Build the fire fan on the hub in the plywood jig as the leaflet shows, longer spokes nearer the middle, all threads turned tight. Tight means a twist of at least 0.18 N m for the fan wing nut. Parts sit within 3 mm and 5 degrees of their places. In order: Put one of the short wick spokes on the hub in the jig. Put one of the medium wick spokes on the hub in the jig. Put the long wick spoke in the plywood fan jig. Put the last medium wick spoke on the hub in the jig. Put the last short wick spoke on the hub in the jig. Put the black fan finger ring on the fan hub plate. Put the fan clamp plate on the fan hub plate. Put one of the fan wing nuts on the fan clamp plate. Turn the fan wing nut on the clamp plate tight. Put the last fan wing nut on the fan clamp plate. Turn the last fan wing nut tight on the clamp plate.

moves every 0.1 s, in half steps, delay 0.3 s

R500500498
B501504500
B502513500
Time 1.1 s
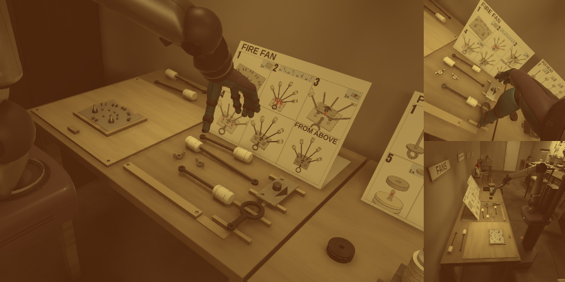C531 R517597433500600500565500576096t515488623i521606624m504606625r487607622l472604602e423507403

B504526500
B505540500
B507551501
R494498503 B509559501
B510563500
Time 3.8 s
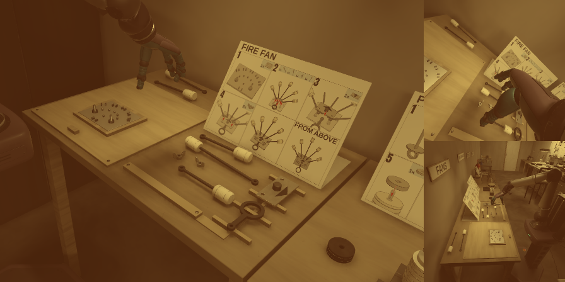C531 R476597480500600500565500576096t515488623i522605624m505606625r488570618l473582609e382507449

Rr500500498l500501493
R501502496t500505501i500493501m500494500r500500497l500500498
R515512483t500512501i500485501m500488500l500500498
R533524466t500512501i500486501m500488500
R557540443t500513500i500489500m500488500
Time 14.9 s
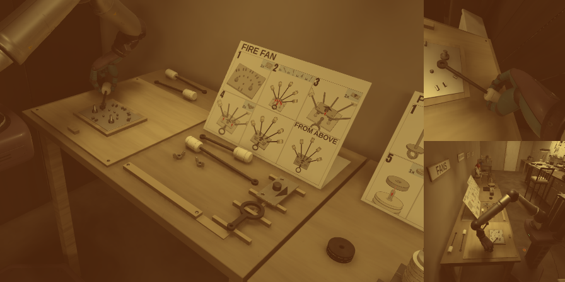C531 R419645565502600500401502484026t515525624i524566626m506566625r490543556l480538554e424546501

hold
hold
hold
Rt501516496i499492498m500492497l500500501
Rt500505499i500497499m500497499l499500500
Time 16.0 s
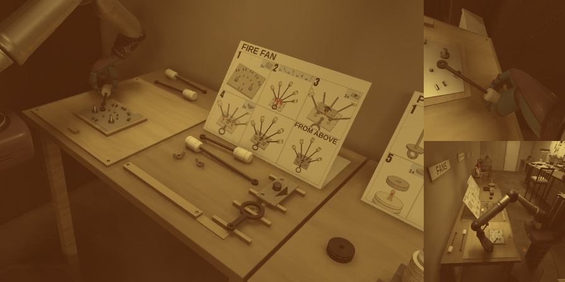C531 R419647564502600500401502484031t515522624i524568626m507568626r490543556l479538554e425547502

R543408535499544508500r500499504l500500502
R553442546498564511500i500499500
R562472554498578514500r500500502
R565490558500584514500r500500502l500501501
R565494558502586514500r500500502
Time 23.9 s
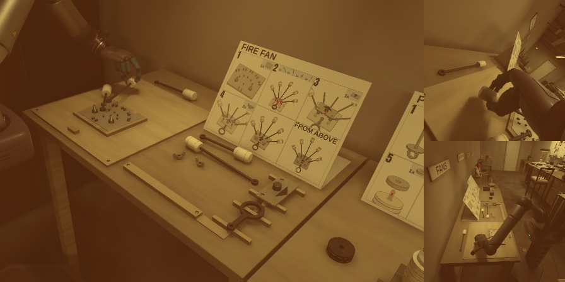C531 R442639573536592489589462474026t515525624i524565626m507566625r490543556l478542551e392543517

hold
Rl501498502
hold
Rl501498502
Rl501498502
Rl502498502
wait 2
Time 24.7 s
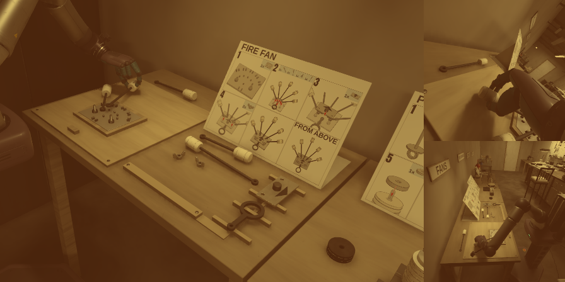C531 R442642573536592489589462474026t515525624i524565626m507566625r490543556l479539553e393545519

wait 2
R503500495505502505500
R507500495508504511500
R507502495508504511500
R506504497
R502508498
R502510498
R500510498
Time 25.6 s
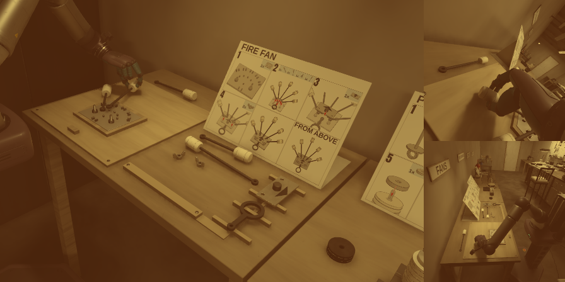C531 R443643573532594491590467471026t515525624i524565626m507566625r490543556l480538554e394544517

R501508496
R500506498
R500504498
R500502498
hold
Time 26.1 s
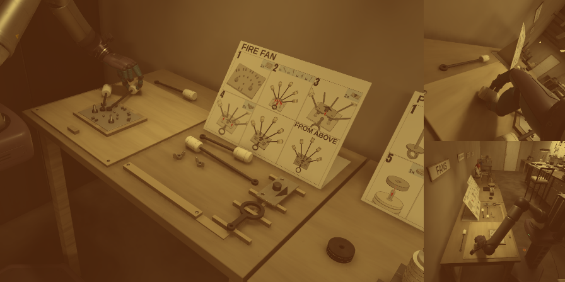C531 R443645573532595492590467471026t515525624i524565626m507566625r490543556l480538554e395545518

hold
Rt501514497i499492498m500494498l500500501
Rt500505499i500497499m500498499l500500501
Rt500499500i500501500m500501500l501500500
R502494498t500497500i500504500m500503500l501500500
R502474498t500496500i500505500m500505500
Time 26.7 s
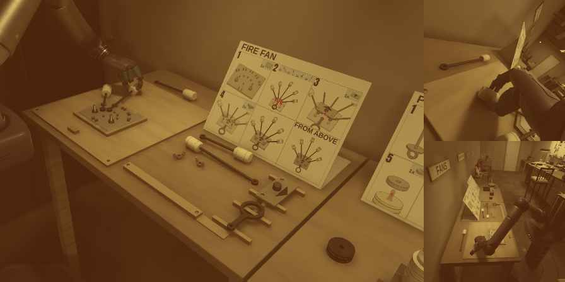C531 R443645573532595492590467471026t514524625i524565626m507566625r490543556l480538554e395546518

R503448495t501484499i500518499m500517499r500498503l500501503
R509416484502494502500i500518500m500518500r500498506l500500503
R521400466503488504500t500489500m499513500r500499505
R546414435505474507500i500505500r500500503l500501503
R570444403508462509500r500500502
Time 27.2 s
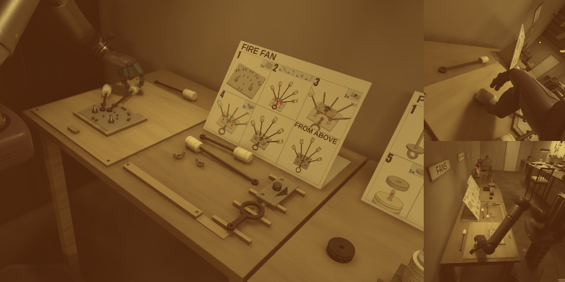C531 R443641573532594492590467471048t515514624i524577626m507577625r490542558l479538555e395544517

R589472379508454511500t500501500r500500502
R595488366508450513500r500500502e517416373
R594494362507448515500r500500502
R594498362507446515500r500500502
R594498362505446517500
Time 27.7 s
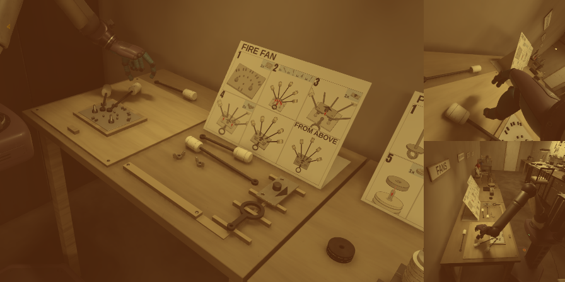C531 R454629559528596502595472488063t514507624i524586626m506585625r490541563l479539559e398527499

R592500364505448517500r500499501
R578500379503454516500r500499501
R565502395500462514500
R556502411500466512500
R555500417500468510500
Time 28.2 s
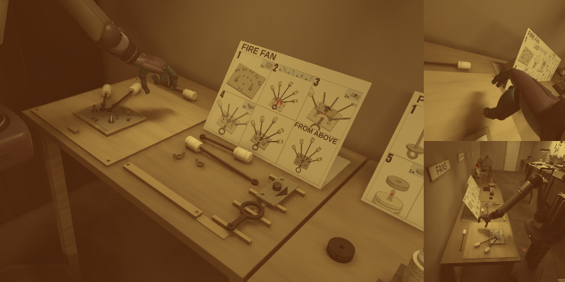C531 R472628534516598514596482522063t515508624i524586626m506585625r490541565l479539559e400516477

R557500419500470510500
R559498417500468510500
R562496414500468510500
R574496402500462510500
R584496390500456512500
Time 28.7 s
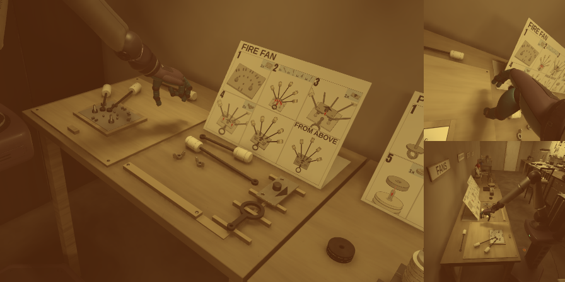C531 R482629517504599516590489543063t515508624i524586626m506585625r490540566l479539559e410515460

R587500383498454513500e563552396
R580508389498458513500
R560528412498468511500
R540548440499478506500
R521558466
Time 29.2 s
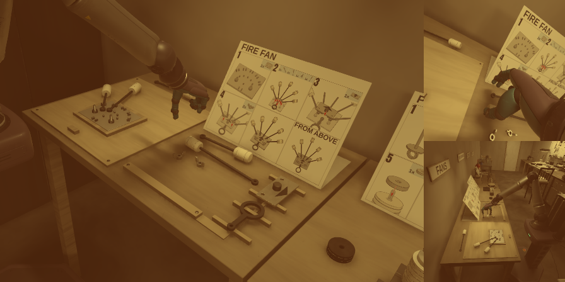C531 R496629498492599514576497565063t515508624i524586626m506585625r490540566l479539559e422522437

R507552484500494502500
R501536494
hold
R498506500
hold
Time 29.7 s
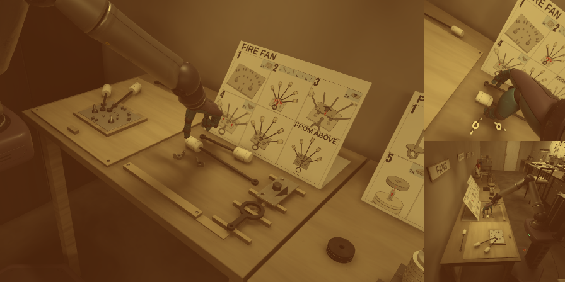C531 R503638488486598512567500574063t515508624i524586626m506585625r490540566l479539559e432532429

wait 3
R496498501
hold
hold
R496498501
hold
hold
R498504500t500501500i500499500m500499500
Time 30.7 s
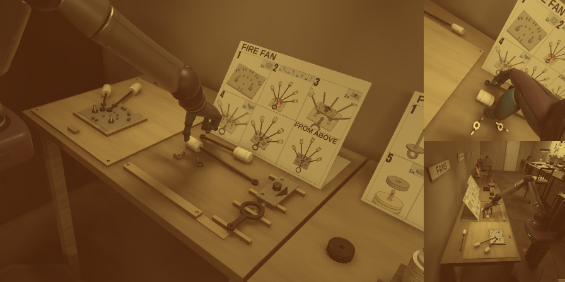C531 R502640489486598512567500574063t515508624i524586626m506585625r490540566l479539559e433533428

R498526500t500512500i500488500m500488500
R498552498
R496560499t500511500i500488500m500488500
R498552498t500510500i500487500m500488500
R496532501500500498500t500509500i500489500m500489500
Rt500509500i500494500m500494500
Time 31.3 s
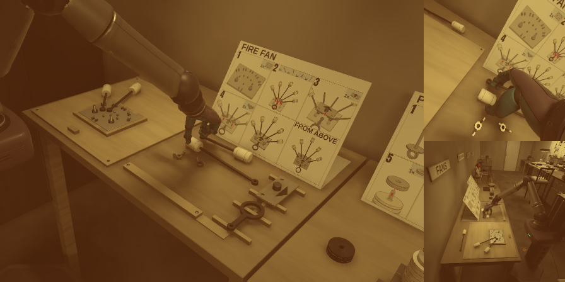C531 R502644489486598512567500574042t515518624i524576626m506575625r490540566l479539559e435535428

Rt501503499i499497499m500498499
R498502498t502514496i498493498m500494497r500500498l500501498
Rt503523492i498488496m500489495r500500497l500500497
Rt502524492l501500497
Rt502525492i499487496m499488495r500500497l501500498
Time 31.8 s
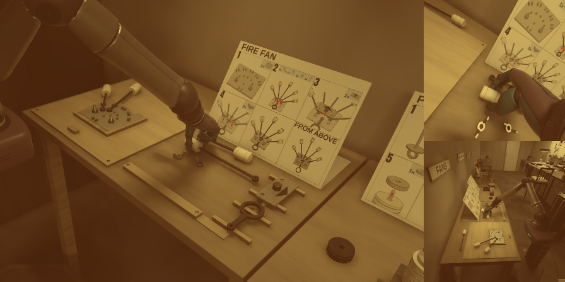C531 R502649489487598512567500575029t515523625i524567626m506567626r490540566l479539559e438539426

Rt502525492m499488495r500500497l501501498
R498494498i498486496l500500498
R498474498i498487496r500500497l500500498
R498444500t502524492l500500498
R495406507500504500500
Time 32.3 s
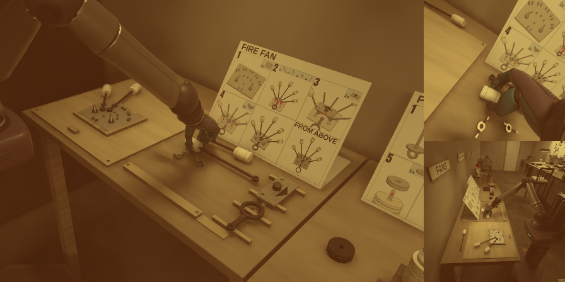C531 R502649489487598512567500575026t515525624i524566625m506566625r490540561l479540555e438539426

R489382518500510500500t502523493i498488496m500489496r500501498l500501498
R475394553500530498500
R458422588498550498500
R453456604500558498500r499501499l500501499
R454478597500556498500
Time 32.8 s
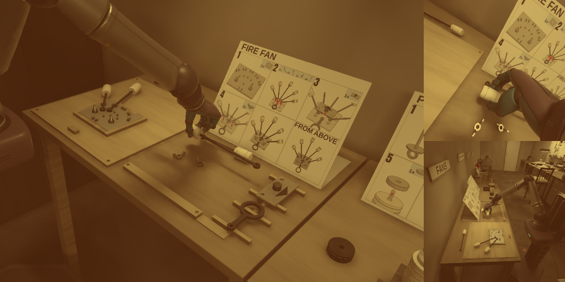C531 R502636490487598512569500573026t515525624i524566625m506566625r490540558l479540552e432532429

R462490584499550496500t502522493r499501499l500501499e441464626
R465496577499546496500r500501499e437476631
R466496573499542496500e432484636
R468496571500540498500e425494639
R469496566500538498500e419502642
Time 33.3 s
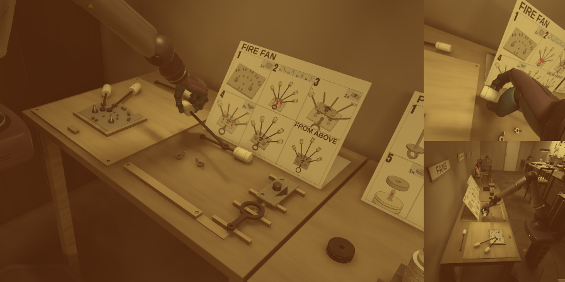C531 R495629508493599515589500545026t515525624i524566625m506566625r490542557l478542551e420520451

R471494566500538498500e413512641
R470494570498540498500e403524645
R469496576498542498500e393540646
R465494581497546496500e387552643
R462496588497550496500e384566638
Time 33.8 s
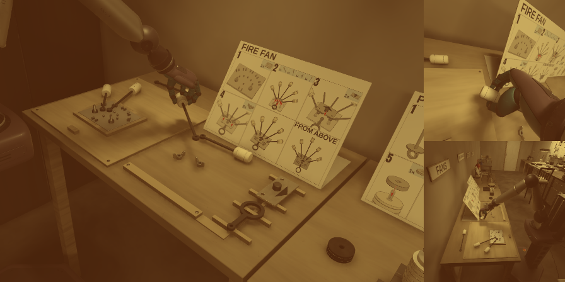C531 R489629521497599516598500520026t515525624i523566625m506566625r490542556l478542551e407518477

R455494605497560496500
R449494625495572497500
R441494642495580497500
R436498649495582497500
R437512641495578497500
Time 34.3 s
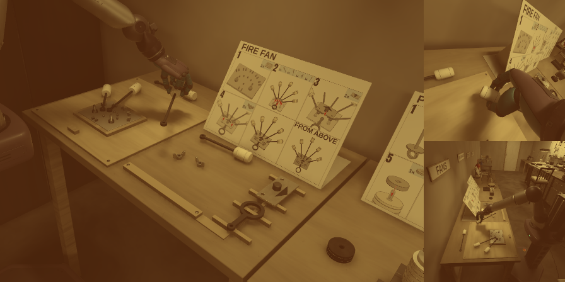C531 R483629538503599514599499487026t515525624i523566625m506566625r490542556l478542551e387528504

R444532621498568498500
R460556584498550500500
R476574547
R489576518
R497566505
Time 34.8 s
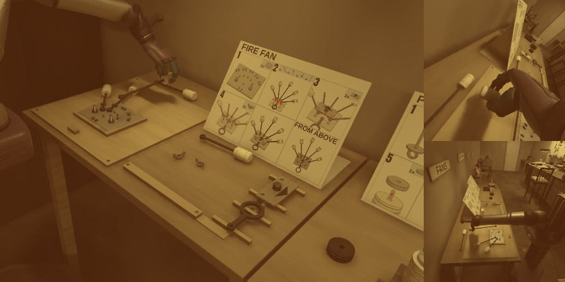C531 R473631564510599508580496441026t515525624i523566625m506566625r490542556l478542551e372554526

R500544498
hold
hold
hold
hold
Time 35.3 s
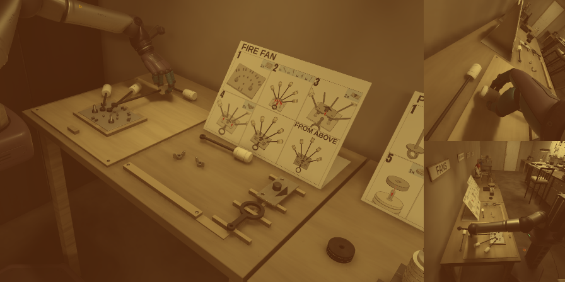C531 R471643569510599507575496434026t515525624i523566625m506566625r490542556l478542551e375566531

R500498498
hold
hold
hold
R501498496
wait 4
Rt502523493i499489497r500501499l501498502
hold
Rl501498502
Rl501498502
hold
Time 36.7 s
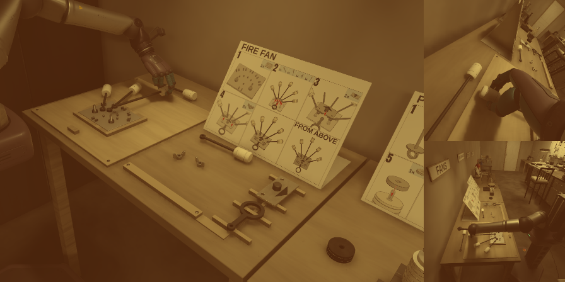C531 R471644568510599507575497434026t515525624i524566625m506566625r490543556l479541551e375566531

Rl501499502
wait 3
R501498496503504495500
R501500494505504493500
R501502494505504493500
R499506496
R502508498
R500510498
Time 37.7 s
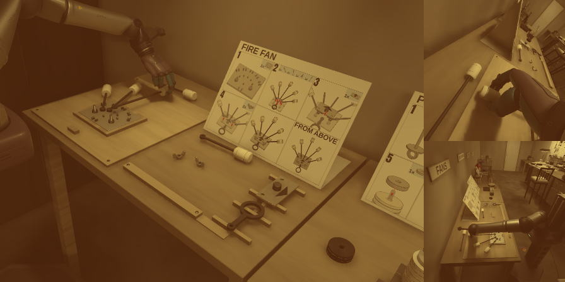C531 R471644568512599508574496433026t515525624i524566625m506566625r490543556l479538554e374567531

R500510498
R499508496
R499506496
R499504496
R500502498
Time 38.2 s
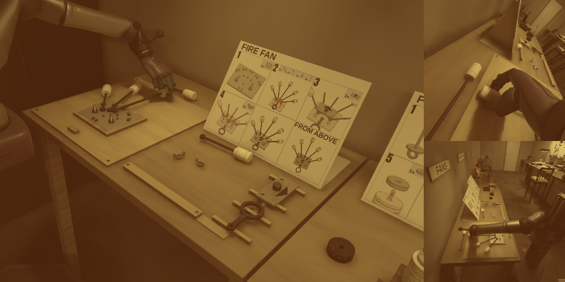C531 R472646568514599509573496432026t515525624i524566625m506566625r490543556l479538554e374568532

hold
hold
hold
Rt501517495i499492498m500492497
Rt500506499i500497499m500497499
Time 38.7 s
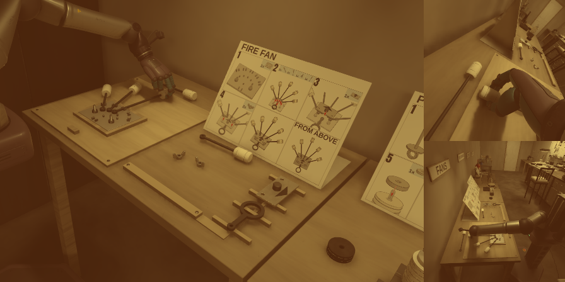C531 R471647568514599509573496432026t515525624i524566625m507566625r490543556l479538554e374568532

Rt500499500i500501500m500501500
R502494498t500497500i500503500m500503500
R500474498t500495500i500505500m500505500
R502448498t500484500i500518500m500517500r500498504l500500502
R504412497500494500500i500517500m500517500
R508392499498484502500t500489500r500498507l500501504
R517408503497464505500i499504500
R527436505495444505500t501500500r500500504l500501503
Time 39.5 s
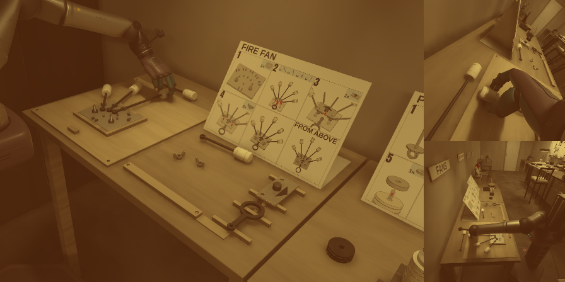C531 R472644568514599509573496432040t514518624i524573626m507573625r490543556l479538555e373567531

R534468508493430505500r500500502
R538486510491424506500r500500502
R539494512491422506500r500500502
R539496512490420504500
R539496512490420502500r500500501
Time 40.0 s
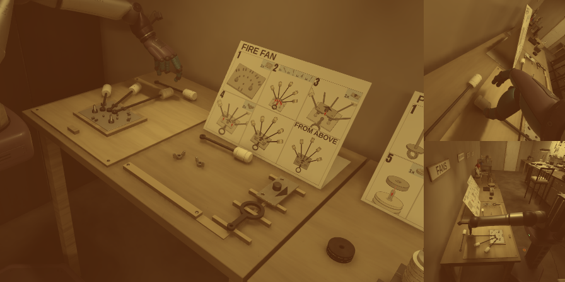C531 R475629569509599509588496452063t515508624i523586626m507586625r490541564l479539559e375555526

R537496512490420502500
R537496512490420500500
R537496512490420500500
R537496512489420498500
R537496512491420497500
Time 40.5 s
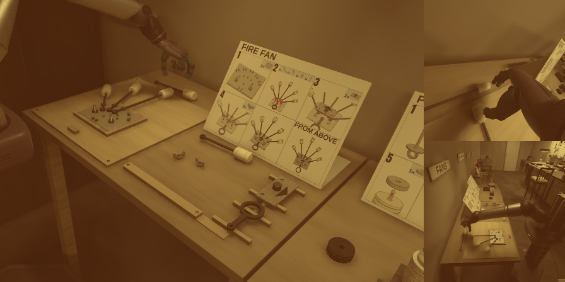C531 R482629572502600504600498503063t515508624i523586626m507586625r490541566l479539560e385544519

R534498510491424495500
R532502511493430495500
R526520508495444495500
R517542505497458496500
R511556502
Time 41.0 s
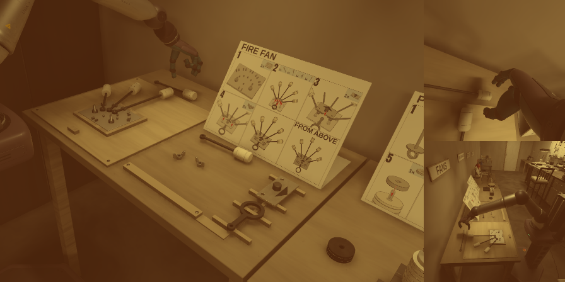C531 R489629574502600497585500553063t515508624i523586626m507586625r490541566l479539560e404538508

R504554499
R502538498
hold
hold
hold
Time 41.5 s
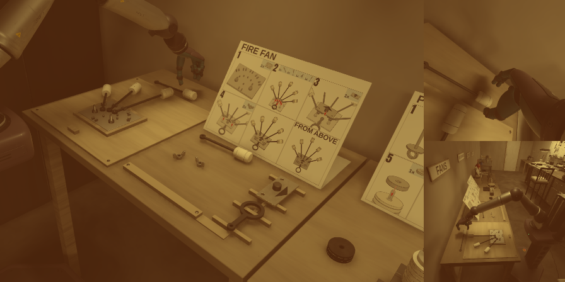C531 R492636575505600495567500574063t515508624i523586626m507586625r490541566l479539560e417541503

hold
hold
R500526498t500507500i500495500m500494500
R500552498t500513500i500489500m500488500
R500562498i500489500m500488500
